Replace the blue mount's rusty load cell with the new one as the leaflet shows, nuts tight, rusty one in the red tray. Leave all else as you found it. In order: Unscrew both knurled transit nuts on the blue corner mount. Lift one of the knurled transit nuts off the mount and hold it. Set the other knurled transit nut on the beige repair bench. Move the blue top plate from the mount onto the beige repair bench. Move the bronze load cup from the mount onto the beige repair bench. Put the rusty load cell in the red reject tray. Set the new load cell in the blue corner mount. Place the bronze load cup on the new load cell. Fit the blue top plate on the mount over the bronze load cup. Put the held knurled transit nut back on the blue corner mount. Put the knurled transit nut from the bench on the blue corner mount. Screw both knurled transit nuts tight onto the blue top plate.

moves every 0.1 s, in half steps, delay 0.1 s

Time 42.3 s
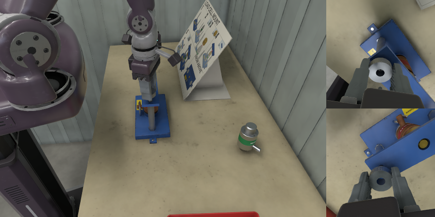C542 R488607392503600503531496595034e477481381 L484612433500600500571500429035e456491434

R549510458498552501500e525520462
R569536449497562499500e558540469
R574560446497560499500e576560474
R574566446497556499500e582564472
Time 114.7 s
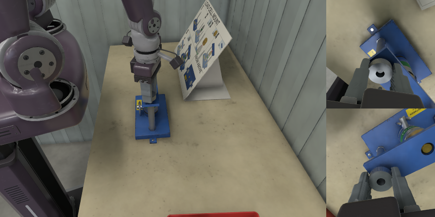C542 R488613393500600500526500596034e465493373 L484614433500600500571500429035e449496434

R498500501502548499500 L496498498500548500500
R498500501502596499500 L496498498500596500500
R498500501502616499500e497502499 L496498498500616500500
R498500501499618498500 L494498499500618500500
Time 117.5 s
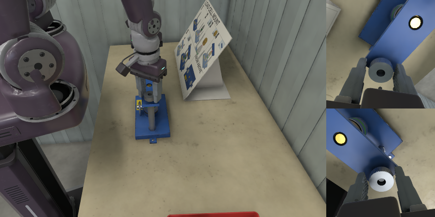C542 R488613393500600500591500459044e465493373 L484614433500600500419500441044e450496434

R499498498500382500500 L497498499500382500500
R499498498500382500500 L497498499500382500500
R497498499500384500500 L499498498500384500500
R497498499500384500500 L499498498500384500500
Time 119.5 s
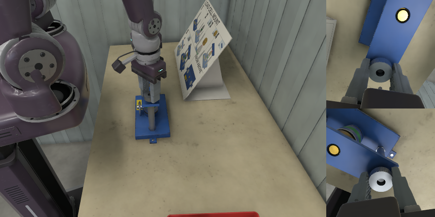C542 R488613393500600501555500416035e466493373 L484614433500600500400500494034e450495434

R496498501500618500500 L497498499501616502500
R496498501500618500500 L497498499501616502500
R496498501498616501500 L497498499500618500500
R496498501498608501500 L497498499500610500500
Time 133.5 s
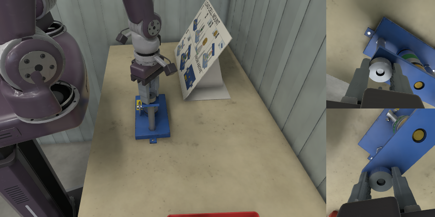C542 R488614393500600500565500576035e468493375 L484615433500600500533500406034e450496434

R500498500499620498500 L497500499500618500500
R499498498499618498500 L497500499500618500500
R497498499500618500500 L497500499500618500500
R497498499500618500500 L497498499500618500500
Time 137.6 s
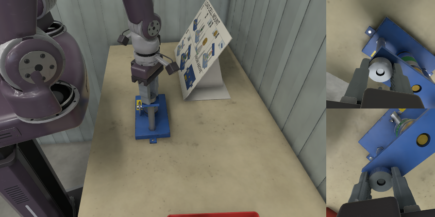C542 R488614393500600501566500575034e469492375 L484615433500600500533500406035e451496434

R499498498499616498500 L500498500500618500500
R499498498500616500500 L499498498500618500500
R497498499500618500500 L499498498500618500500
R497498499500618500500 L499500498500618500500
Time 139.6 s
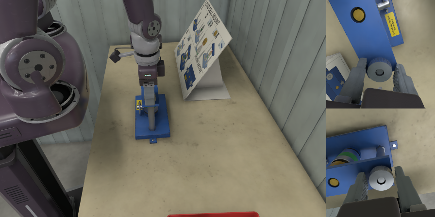C542 R488614393500600500528500404044e469492376 L484615433500600500403500523044e451496434

R497500499500382500500 L497498499500382500500
R497500499500382500500 L497498499500384500500
R497498499500382500500 L498498501500384500500
R497498499500384500500 L500498500500382500500
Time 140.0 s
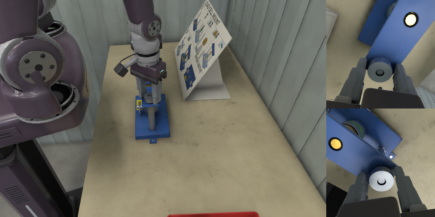C542 R488614393500600500592500460044e469492376 L484615433500600500419500441044e451496434

R497498499500384500500 L499498498500382500500
R499498498500382500500 L497498499500382500500
R499498498500382500500 L497498499500384500500
R497500499500382500500 L497500499500384500500
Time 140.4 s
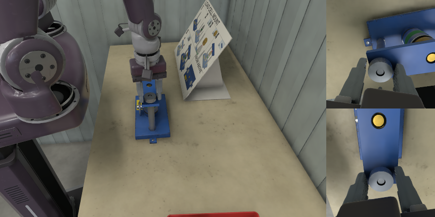C542 R488614393500600500590500544044e469492376 L484615433500600500493500400044e451496434

R497500499501382502500 L499500498500382500500
R497498499501392502500 L499498498500390500500
R500498500502432499500 L497498499500430500500
R499498498502474499500 L497498499
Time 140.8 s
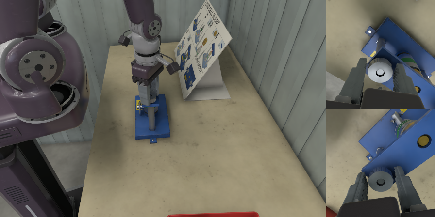C542 R488614393500600500531500595044e469492376 L484615433499600500567500426044e451496434

R497498499
hold
hold
hold
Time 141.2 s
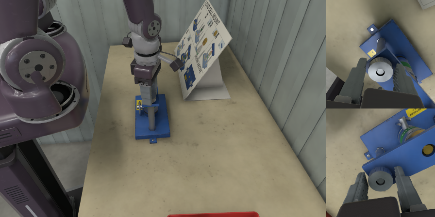C542 R488614393500600501526499596044e469492376 L484615433499600500570500429044e451496434

hold
R499500498
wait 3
R498498501499544498460 L497498499500544500460
R498498501499588498460 L497498499500588500460
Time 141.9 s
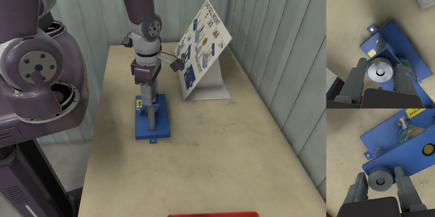C542 R488614393500600500538500593039e469492376 L484615433499600500561500421044e451496434

R497498499500606500461 L500498500500606500460
R498498501500608500500 L500500500500606500490
R498498501500608500500 L500500500499608498490
R498498501500608500500 L499500498499608498490
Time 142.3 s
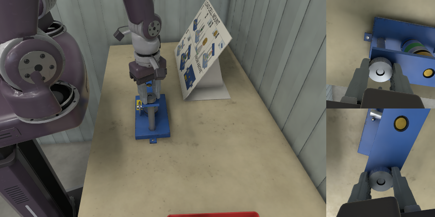C542 R488614393500600500592500539035e469493376 L484615433500600500488500401035e451496434

R498498501500608500500 L499500498500608500500
R498498501500604500500 L499500498500604500500
R498498501500590500500 L499500498500590500500
R498498501500574500500 L499500498500572500500
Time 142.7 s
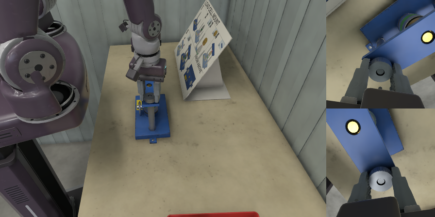C542 R488614393500600500594500467035e469493376 L484615433500600500424500435035e451496434

R497498499500566500500 L499500498500566500500
R497498499500490500500 L497498499500490500500
L497498499
hold
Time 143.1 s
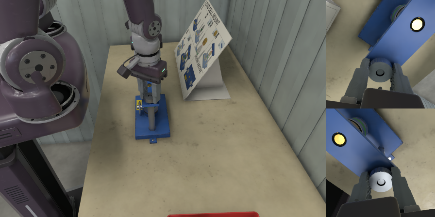C542 R488614393500600500590500457034e469492376 L484615433500600500418500442035e451496434

hold
hold
R498498497500518500500 L497498499500526500500
R498498497500534500500 L497498499500548500500
R498498497498538501500 L497498499500552500500
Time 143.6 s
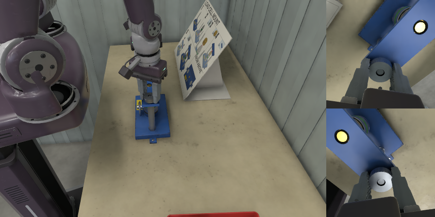C542 R488614393500600500588500452034e469492376 L484615433500600500414500450035e451496434

R496498498498532501500 L499498498500540500500
R496498498500520500500 L499500498500524500500
hold
L497498499
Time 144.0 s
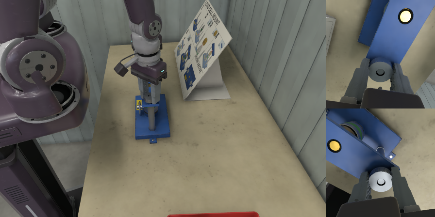C542 R488614393500600500579500439034e469492376 L484615433500600500404500471036e451496434

hold
L497498499502502499500
L497498499502512499500
L497498499500522500500
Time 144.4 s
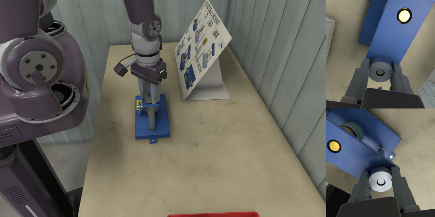C542 R488614393500600500579500438034e469492376 L484615433500600501403500474035e451496434

L497498499500524500500
L497498499500518500500
L497500499500510500500
hold
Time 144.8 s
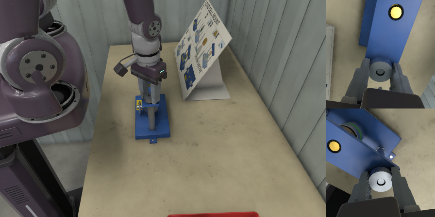C542 R488614393500600500579500438034e469492376 L484615433500600500401500486035e451496434

hold
L496498498500510500500
L496498498500516500500
L496500498500516500500
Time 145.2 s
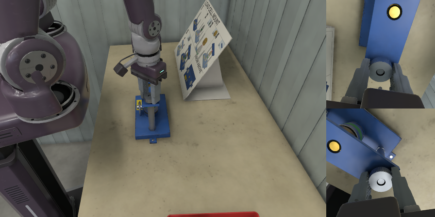C542 R488614393500600500578500438034e469492376 L484615433500600500400500491035e451496434

L496500498500514500500
hold
hold
R496498498500502500513 L497498499500506500513
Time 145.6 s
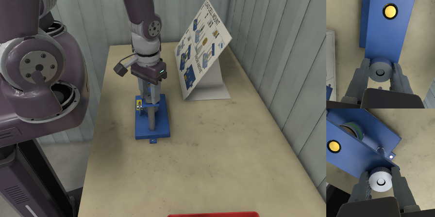C542 R488614393500600500578500438034e469492376 L484615433500600500400500495035e451496434

hold
hold
hold
R500494500500502500540 L500496500500502500540
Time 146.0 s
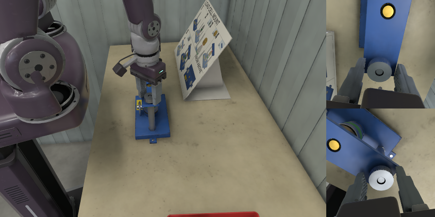C542 R488614393500600500578500437047e469492376 L484615433500600500400500497048e451496434

R501472497500500500540 L499474503500500500540
R500446493500500500517 L497446507500500500517
R498428479 L495426518
R498422468 L494420530
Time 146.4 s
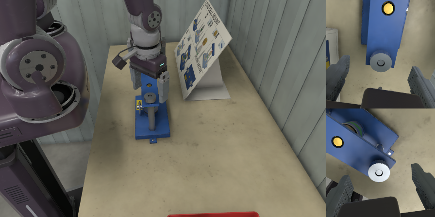C542 R488607392500600500578500437094e466488373 L484608434500600500400500497094e447493434

R501430468 L493430533
R502444474 L496446527
R502468484 L498468516
hold
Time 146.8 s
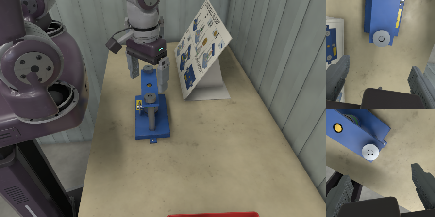C542 R488593385500600501578500437094e456480361 L483594440500600500400500498094e437484437

hold
hold
hold
hold
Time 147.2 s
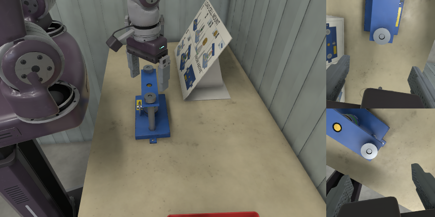C542 R489593385500600500578500437094e456480361 L483594440500600500400500497094e437484437

hold
hold
hold
hold
